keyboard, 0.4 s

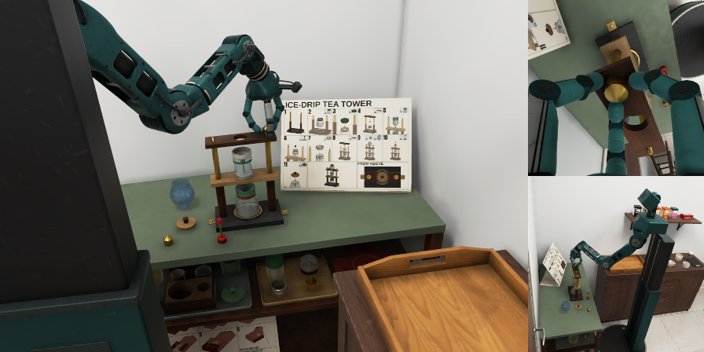R -25 459 1128, 1 100 0, -74 1 -68, 33, tips 0 -25 152, 22 13 152, -21 12 152. Base. Camera 743, -3 47 88, 100 7 0

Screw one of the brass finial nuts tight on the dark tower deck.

> d1 r1 e5 x13 thumb 0 5 0 index -5 -3 0 middle 5 -2 0
